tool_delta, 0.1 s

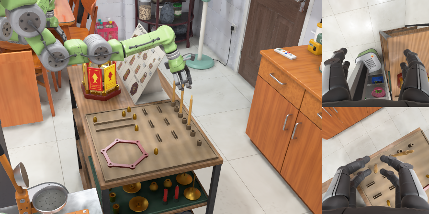R 149 841 1443, 42 91 -7, -16 1 -99, 22, tips 18 -19 147, 18 19 147, -18 18 146, -18 -18 146. L -570 859 1899, 0 100 0, 99 0 12, 126, tips 18 74 147, 18 -74 147, -18 -74 147, -18 74 147. Base. Camera 1028, 2 56 83, 100 -4 0

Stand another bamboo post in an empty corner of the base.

R500500500500500500493t500505500i500494500m500496501r500504501 L500500500 B500500500
